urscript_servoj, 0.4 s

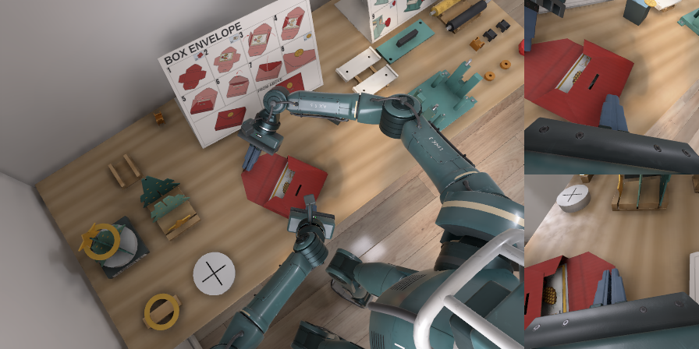R joints 60 42 -69 61 -63 68 -83, 557 -202 850, 3 72 -69, 100 -6 -1, 3. L joints 75 5 -106 103 -138 43 46, 351 -182 860, 21 -63 -75, -95 -31 -1, 0. Torso joints 397. Base. Camera 355 80 1871, 14 -26 -96, -88 -48 0
servoj([1.0448, 0.7264, -1.2102, 1.0654, -1.0917, 1.1921, -1.4505]) # right
rq_move(248) # right
servoj([1.3172, 0.0865, -1.8532, 1.7945, -2.4126, 0.7569, 0.7958]) # left
rq_move(255) # left
set_torso([0.397])
set_base([0.000, 0.000, 0.0000])

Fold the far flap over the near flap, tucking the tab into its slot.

servoj([1.0490, 0.6665, -1.1917, 0.9510, -1.0808, 1.1543, -1.4357]) # right
rq_move(254) # right
servoj([1.3082, 0.0749, -1.8666, 1.7729, -2.4018, 0.7532, 0.7883]) # left
rq_move(254) # left
set_base([0.000, 0.000, -0.0002])
